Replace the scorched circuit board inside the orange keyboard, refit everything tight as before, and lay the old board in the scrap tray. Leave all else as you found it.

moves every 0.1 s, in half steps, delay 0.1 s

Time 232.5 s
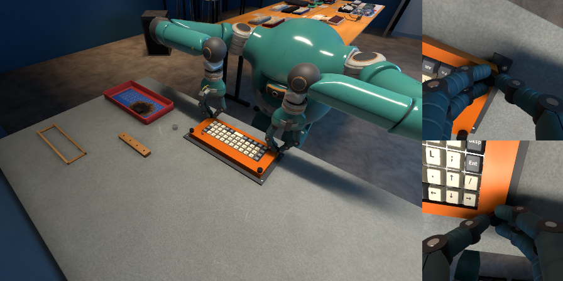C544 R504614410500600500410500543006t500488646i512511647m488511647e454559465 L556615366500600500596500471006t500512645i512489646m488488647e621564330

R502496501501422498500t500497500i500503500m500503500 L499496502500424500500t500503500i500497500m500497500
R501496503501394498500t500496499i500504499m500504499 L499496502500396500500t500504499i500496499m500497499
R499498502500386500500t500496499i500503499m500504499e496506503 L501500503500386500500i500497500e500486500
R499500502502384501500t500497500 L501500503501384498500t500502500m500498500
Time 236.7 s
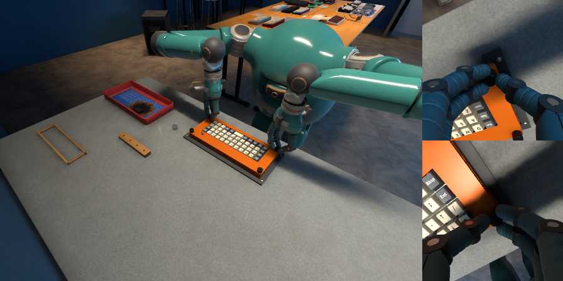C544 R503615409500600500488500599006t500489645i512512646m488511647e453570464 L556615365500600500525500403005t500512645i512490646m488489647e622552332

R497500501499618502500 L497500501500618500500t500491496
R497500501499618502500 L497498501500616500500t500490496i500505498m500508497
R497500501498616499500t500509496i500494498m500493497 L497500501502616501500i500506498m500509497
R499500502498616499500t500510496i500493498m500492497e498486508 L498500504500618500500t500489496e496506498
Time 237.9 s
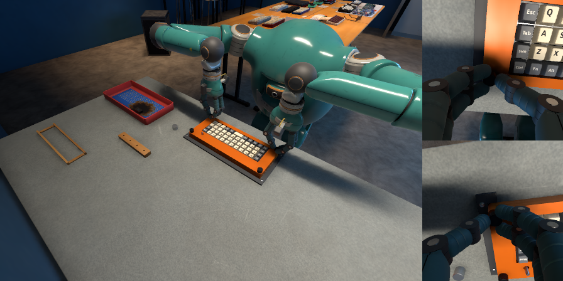C544 R503615411500600500555500417005t500489645i512511646m488510646e453563467 L555615367500600500433500574004t500511645i512490646m488489647e619558331

R504498500499616502500 L505500503502616501500e502504501
R504498500499618502500 L506500501500618500500
R503500499498616499500 L504500500500616500500
R503500499498616499500 L504500500500616500500
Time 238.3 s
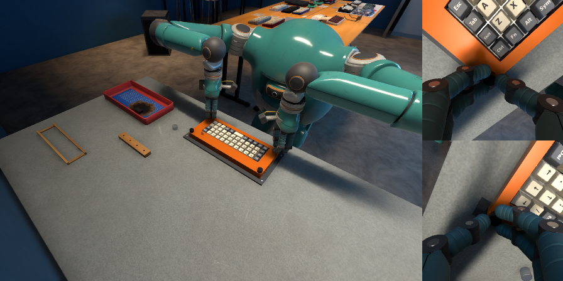C544 R503615411500600500481500402005t500489645i512511646m488510647e453561466 L555615367500600500504500600004t500511645i512490646m488489647e620559330

R504500497500618500500e504484497 L505500498500616500500e504506497
R504500497500618500500t500510496i500494498m500493497 L504500497500618500500
R502498496497616501500m500492497 L504500497501616498500
R502498496497618501500i500493498 L502500496501616498500e501508498
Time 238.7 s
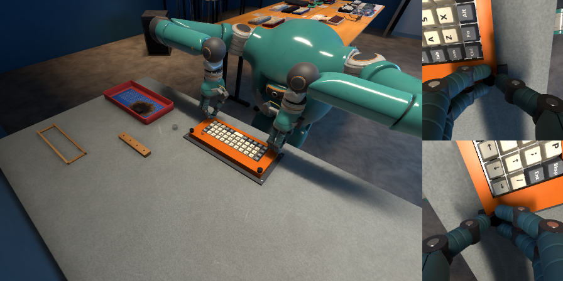C544 R504615410500600500407500462005t500489645i512511646m488511647e454558466 L556615367500600500586500551004t500511645i512490646m488489647e620563330

R500500496500618500500 L502500496500616500500
R499500497500616500500 L502500496502616501500
R499500497499590502500e503488499 L499500497500590500500
R500500500500542500500 L501500498500542500500
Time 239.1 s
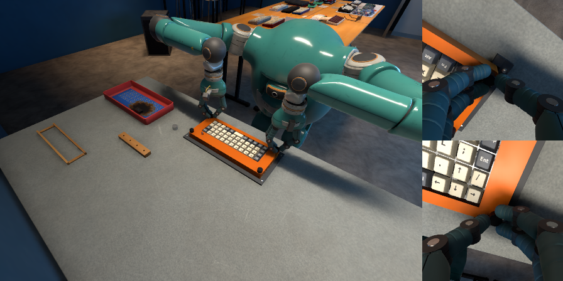C544 R504615410500600500409500541005t500489645i512511646m488511647e454556466 L556616366500600500596500473004t500511645i512490646m488489647e620565330

R500500500500510500500t500509496i500494498m500493497 L500498500500512500500t500492497i500505498m500508497
Rt500507497i500495498m500494498 L500500500t500494497i500504498m500507497
R500500500500500500500
R500498500500498500500t500504499i500498499m500497499 L500498500500496500500t500497499i500502499m500503499
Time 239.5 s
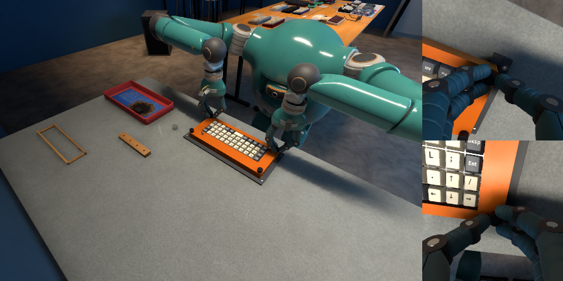C544 R504615410500600500411500546005t500489645i512511646m488511647e454556466 L556616366500600500595500468005t500511645i512490646m488489647e620565330

R500498500500492500500t500501500i500499500m500499500 L500498500500492500500t500499500i500500501m500500501e499490502
R500498500500468500500t500499500i500501500m500501500 L500496500500468500500t500501500i500499500m500499500
R501496503500428500500t500497500i500503500m500503500 L501496503500426500500t500502500i500497500m500497500
R501498503500402500500t500496499i500504499m500504499 L499498502500398500500t500504499i500496499m500497499
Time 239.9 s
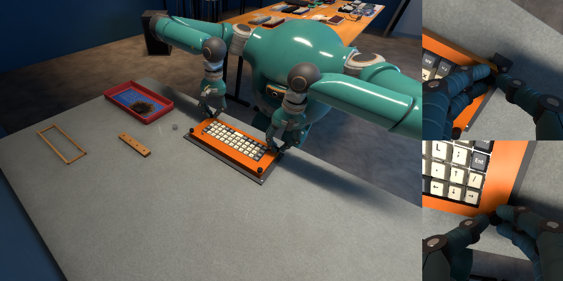C544 R504614410500600500402500519009t500487646i512513647m488512647e454557466 L556615366500600500600500497008t500513646i512488647m488486648e621563330

R499500502501394498500 L499500502500392500500i500496500m500497499e499488502
R499500502503392499500i500501500m500503500 L499500502500392500500t500502500
R499500502502392501500 L498500504500392500500t500501500m500498500
R499500502500394500500t500499500e498504504 L498500504500392500500m500499500
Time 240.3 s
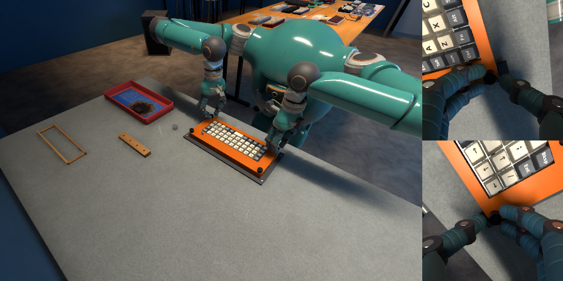C544 R504614410500600500419500442015t500484645i512516646m488516647e453560466 L556615367500600500570500571015t500516645i512485646m488484647e620562330

R498500504500394500500i500501500 L497500501500390500500t500501500
R496500503500392500500i500501500 L497500501500390500500e498484504
R497500501503392499500 L497500501500390500500m500501499
R497500501502394501500 L496498498498392499500
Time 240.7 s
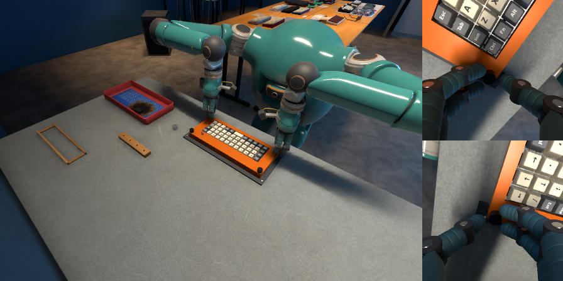C544 R503614411500600500477500403016t500483645i512516646m488516647e453561467 L556615367500600500505500600016t500517645i512485646m488483647e620560330

R498500499500392500500e499504502 L496500498500390500500
R498500499501394498500 L498500499500392500500
R496500498502392501500 L499500497500390500500
R498500499502392501500 L499500497500390500500e498490504
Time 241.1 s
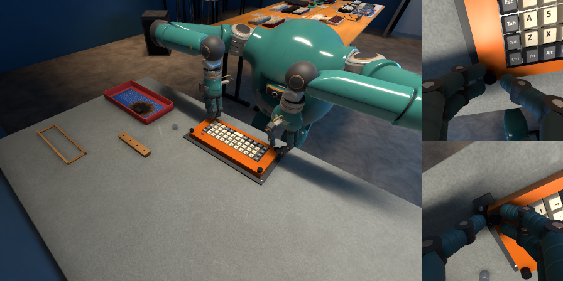C544 R503614411500600500563500422016t500483645i512516646m488516647e453563466 L555615367500600500423500564015t500517645i512485646m488484646e620558331

R499500497500392500500 L497500496500390500500
R499500497501392498500 L499500497500390500500
R499500497502394501500e500506496 L501500498500392500500e501490503
R499500497502394501500 L502500496500392500500
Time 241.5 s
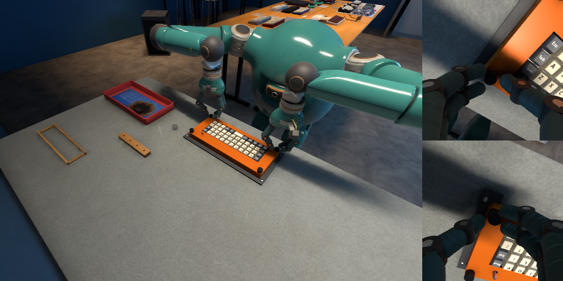C544 R502614410500600500600500492016t500483645i512516646m488516647e453565466 L555615366500600500401500486015t500517645i512485646m488484646e620555331

R499500497500392500500 L502500496501390498500
R502500496500392500500 L501500498501390498500e500484504
R502500496500392500500 L501500498498392499500
R501502498502392501500e500508496 L503500499498392499500
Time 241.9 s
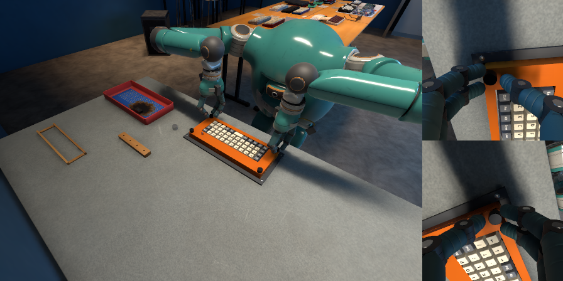C544 R503614409500600499573500568016t500483645i512516646m488516647e453568465 L555615365500600500444500417015t500517645i512485646m488484646e621553332

R503504499502394501500 L503502499500390500500
R503504499500418500500 L503504499500416500500
R503502499500460500500 L503504499500460500500
R500500500 L500500500
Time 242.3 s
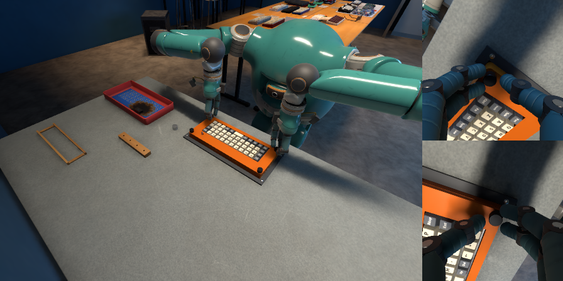C544 R503615409500600500524500597016t500483645i512516646m488516647e453570464 L556615365500600500499500400015t500517645i512485646m488484646e622552332

hold
hold
Rt500504500i500495500m500495500 Lt500496500i500505500m500504500
hold
Rt500504500m500495500 Li500505500
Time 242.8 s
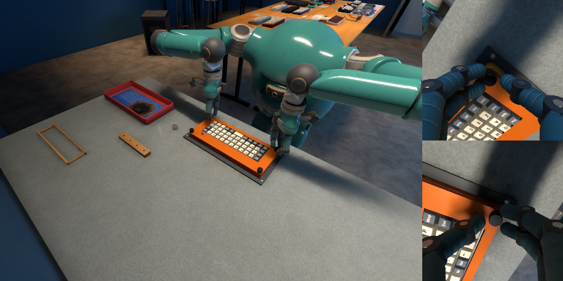C544 R503615409500600500524500597013t500485645i512515647m488514647e453570464 L556615365500600500500500400012t500515645i512486647m488486646e622552332

Rt500504500i500495500 Lt500496500i500505500m500499500
Rt500504501i500501500m500500499 Lt500496500i500501500m500499500
Rt500502499i500498499m500497499 Lt500498499i500502499m500502499
Rt500505497i500495497m500493497 Lt500495497i500505497m500506498
Rt500508495i500491496m500490496 Lt500491496i500509496m500509497
R500500500500524500500t500509496 L500500500500524500500t500491496
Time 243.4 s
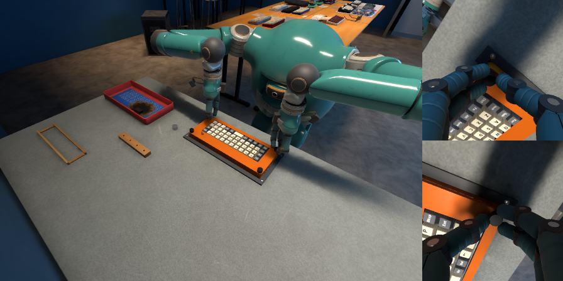C544 R503615409500600500524500597007t500488645i512512646m488512647e453570464 L556615365500600500500500400006t500512645i512489646m488487646e622552332

R499500502500566500500e501486503 L498500499500568500500t500493497i500507498m500506498
R497498501500596500500i500493498 L497500501500600500500t500495498i500504499m500504499
R497498501498606499500m500493498 L496500503500608500500
R499500502498608499500 L496500503500608500500t500494497i500505498m500506498e494506499
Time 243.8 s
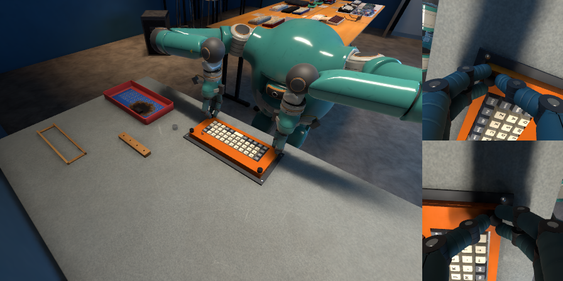C544 R502615410500600500570500571005t500489645i512511646m488510646e453567465 L555615365500600500447500415005t500512645i512490646m488488646e621554331

R499500502500606500500 L498500504502608501500t500492497i500506498
R501500503500606500500 L498500504502610501500t500491496i500507497m500507497
R501500503500608500500e499486506 L498500504500610500500e496506498
R501500503497606501500 L500500504500610500500
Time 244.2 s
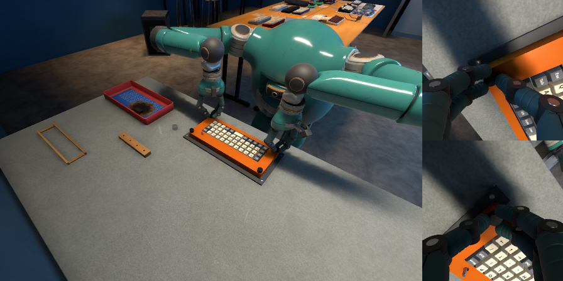C544 R502615410500600500600500498005t500489645i512510646m488510646e453566466 L555615366500600500402500481005t500511645i512491646m488488646e620556331

R501500503497606501500 L502500505500610500500
R501500503500606500500 L503500504502608501500e500506500
R501500503500606500500e502486501 L503500504502608501500
R504500502500608500500 L503500504500610500500
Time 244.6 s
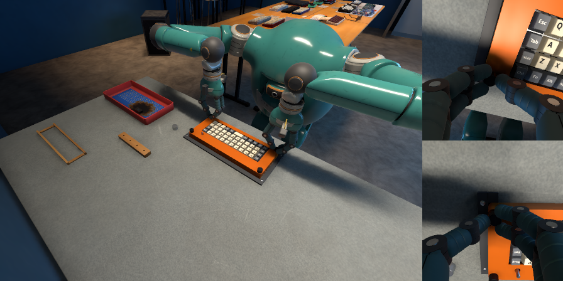C544 R502615411500600500568500427005t500489645i512510646m488510646e453563466 L555616366500600500420500559005t500511645i512491646m488488646e620557331

R504500502498606499500t500510495i500493497m500493497 L505500503500608500500
R504500502498606499500 L505500503500608500500
R504500500500606500500 L505500503500610500500
R503500499500606500500e502488496 L506500501500610500500e504508500
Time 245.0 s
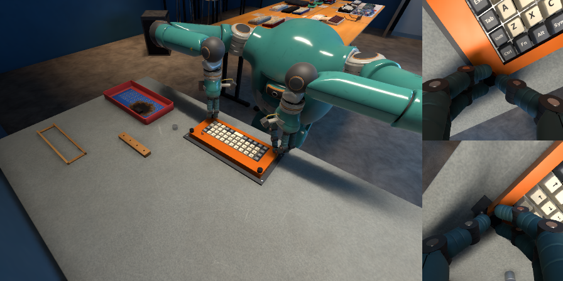C544 R503615411500600500494500400004t500489644i512510646m488510646e453562466 L555616367500600500489500599005t500511645i512491646m488488646e620560330

R503500499499606502500 L505500498500610500500
R503498499499608502500 L505500498501610498500
R504500497498608499500 L504500497501608498500e502506496
R501500498498582499500t500508497i500494498m500493498e501490503 L504500497500584500500
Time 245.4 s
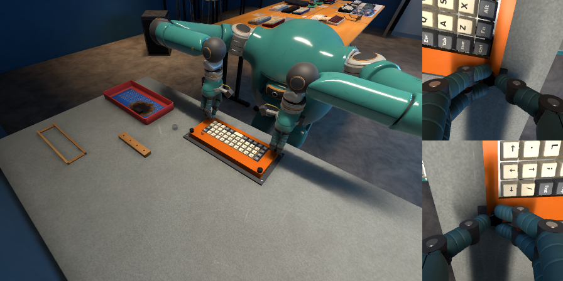C544 R504615411500600500423500436004t500489644i512510646m488510646e453560466 L556616367500600500567500575004t500511644i512490646m488489645e620562330

R501498498500538500500t500506498i500496499m500494498 L503500499500540500500t500495498i500506498m500503499
R500500500500510500500t500507497i500495498 L500500500500510500500m500502500
R500500500500502500500t500508497m500491497 Lt500495498i500508497
Rt500509496i500494498m500490496 Lt500494498i500509497m500504499
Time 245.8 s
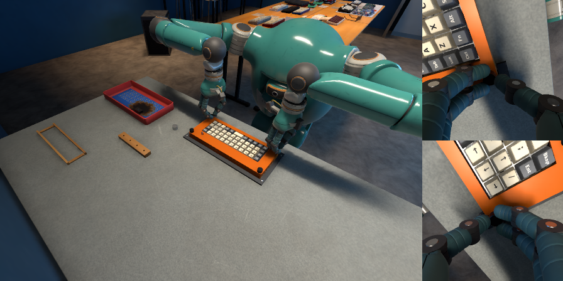C544 R504615410500600500409500459005t500489645i512510646m488511647e453559466 L556615367500600500585500553004t500511644i512489647m488490646e621561330

Lt500493497i500510496m500505498
Rt500505498i500497499m500495498 Lt500496498i500505498m500502499
Rt500499500i500501500m500500501 Lt500500499i500499500m500499500
Rt500498500i500502500m500502500 Lt500502500i500498500m500498500
Rt500497500i500503500m500503500 Lt500503500i500497500m500497500
Rt500496500i500504500m500504499 L500500500t500504500i500496500m500495500
Rt500492500i500509500m500509499 Lt500505501i500494500m500494501
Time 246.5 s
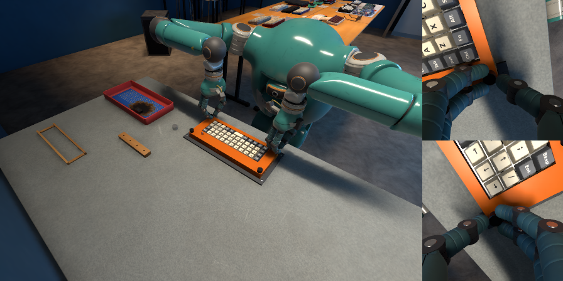C544 R504614410500600500409500459009t500487645i512511646m488513647e454559466 L556615367500600500584500554007t500513644i512487647m488489646e621561330

Rt500492501i500511500m500509500 Li500494500m500493501
Ri500508500m500506500 Lt500503501i500497500m500496501
Rt500496500i500504500 Lm500498500
Rt500498500 Lt500502500
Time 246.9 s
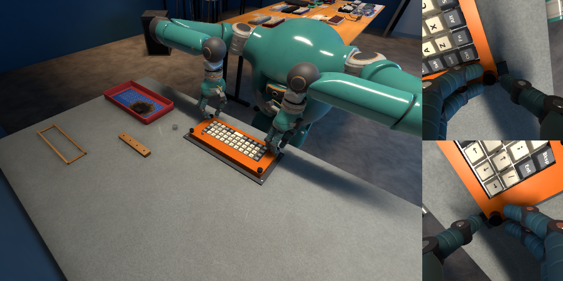C544 R504615410500600500409500459027t500478645i512522646m488522647e453559466 L556615367500600500584500553019t500518645i512481647m488482647e621561330

hold
R500498500 L500498500t500501500
R498486499 L500490500
R496470500500498500500 L500478500
R480472494500478500500 L503466495
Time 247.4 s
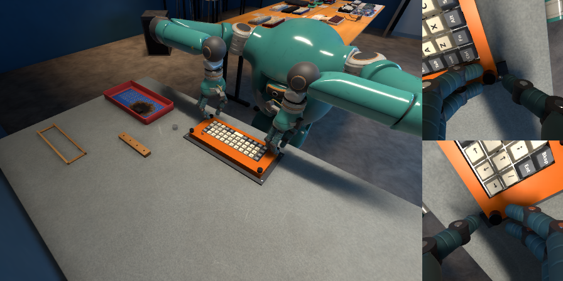C544 R504612410500600500409500459028t500477645i512522646m488522647e454558466 L556614367500600500584500553020t500519645i512481647m488482646e621560330

R457484487500448500500 L507456486
R438496481500428500500 L513454475
R431500480500420500500 L519458463
R431502480502418501500 L524462458
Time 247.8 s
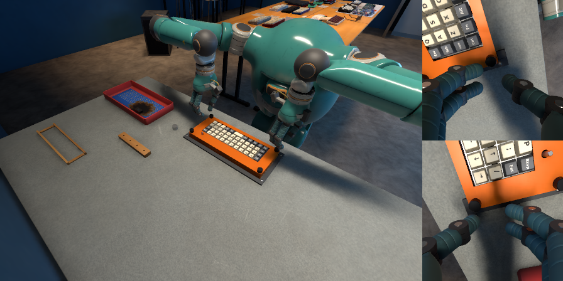C544 R493609407500600500433500426028t500477645i512522646m488522647e453559471 L558605362500600500584500554020t500519645i512481647m488482646e626556331

R430502479502418501500 L525462457
R431502478500418500500e499504511 L523464456
R432502478500418500500 L523462456e534486509
R439504482500422500500 L523464460
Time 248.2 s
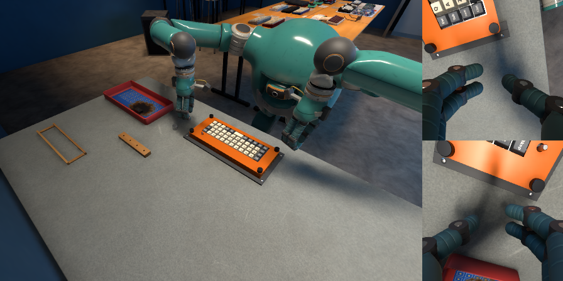C544 R480610403501600500481500402028t500477645i512522646m488522647e452561473 L563597354500600500584500554020t500519645i512481647m488482646e632555332

R453510487500430500500 L519468463
R472518492501448503500 L515478472
R488516496499466502500 L510484480
R498512499500480500500 L506492489
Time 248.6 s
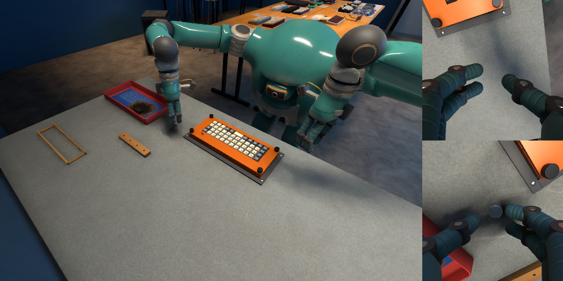C544 R469612400500600500534500406028t500477645i512522646m488522647e452563473 L568590345500600500584500554020t500519645i512481647m488482646e638552334

hold
L500500500
hold
hold
R500516500
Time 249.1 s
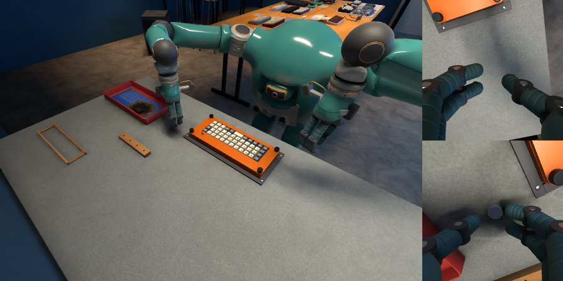C544 R469613400500600500539500408028t500477645i512522646m488522647e452564473 L568589345500600500584500554020t500519645i512481647m488482646e638552334

R500534500
R498534499
R498522499
R501510498
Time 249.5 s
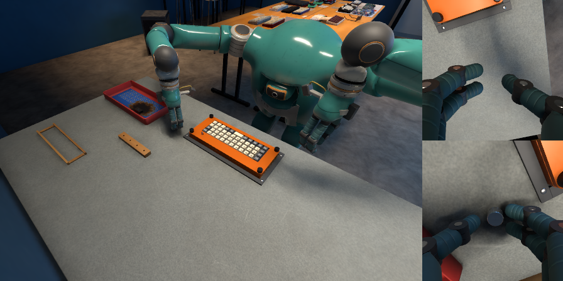C544 R469619400500600500539500408028t500477645i512522646m488522647e451566473 L568589345500600500584500554020t500519645i512481647m488482646e638552334

hold
R500502500
hold
hold
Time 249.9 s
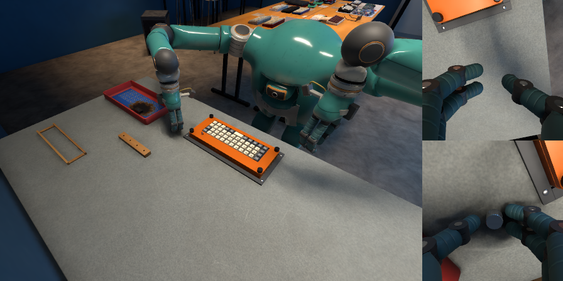C544 R469620400500600500539500408028t500477645i512522646m488522647e451567473 L568589345500600500584500554020t500519645i512481647m488482646e638552334

hold
Rt500504500i500495500m500494500
hold
Rt500504500
Rt500504500i500495500m500494500
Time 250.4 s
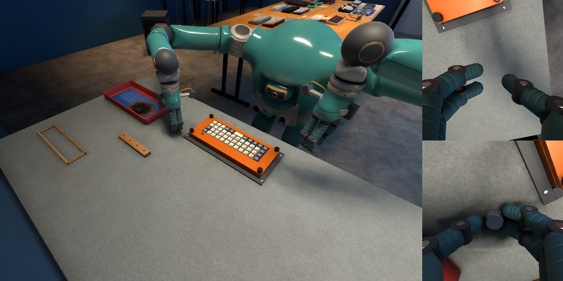C544 R469620400500600500539500408020t500481645i512518646m488517647e451567473 L568589345500600500584500554020t500519645i512481647m488482646e638552334

Rt500504500i500495500m500494500
Rt500504500m500494500
Rt500499500i500495500m500499499
Rt500499500i500495500
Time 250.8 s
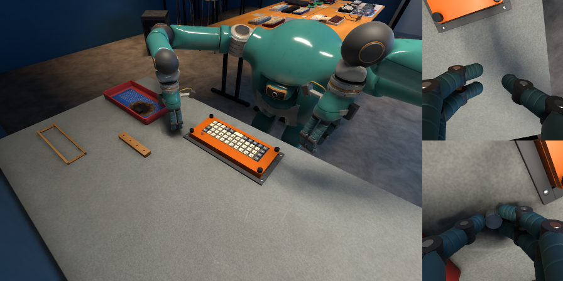C544 R469620400500600500539500408013t500483646i512513647m488513647e451567473 L568589345500600500584500554020t500519645i512481647m488482646e638552334

Ri500495500m500500499
Rt500503499i500499499m500497499
Rt500508497i500497498m500494498
Ri500498498
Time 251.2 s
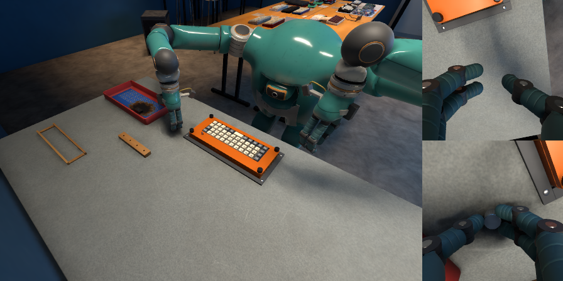C544 R469620400500600500539500408012t500483645i512511646m488513646e451567473 L568589345500600500584500554020t500519645i512481647m488482646e638552334

R500488500t500508497i500496498
R500466500t500508497i500495498m500493498
R512450495t500508497i500494498
R531446484
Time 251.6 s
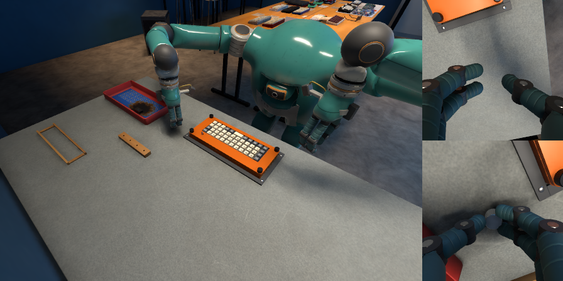C544 R470614400500600500539500408011t500484645i512511646m488512646e452564472 L568589345500600500584500554020t500519645i512481647m488482646e638552334

R554460469e510478455
R577484459
R586500456
R580504458
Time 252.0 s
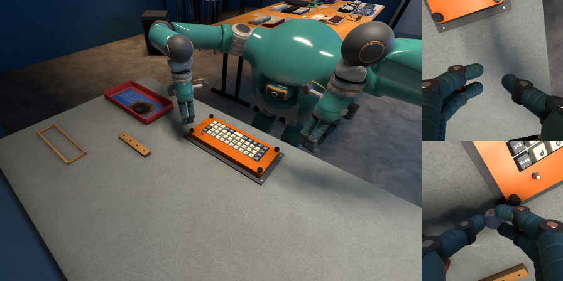C544 R485609392500600500539500408011t500484645i512511646m488512646e455562459 L568589345500600500584500554020t500519645i512481647m488482646e638552334

R561502469
R540502480
R519500490
R507500495498498499500
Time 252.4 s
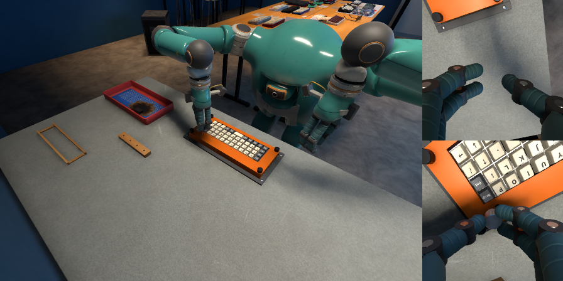C544 R495609386500600501539501408011t500484645i512511646m488512646e458563451 L568589345500600500584500554020t500519645i512481647m488482646e638552334

hold
hold
hold
Ri500495498m500492497
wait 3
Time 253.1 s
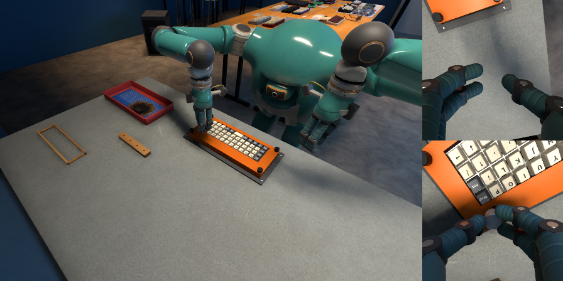C544 R495609386500600500540500408011t500484645i512511646m488512646e458563451 L568589345500600500584500554020t500519645i512481647m488482646e638552334

R500504500
R502508496
R503508495
R502508496
R500508500
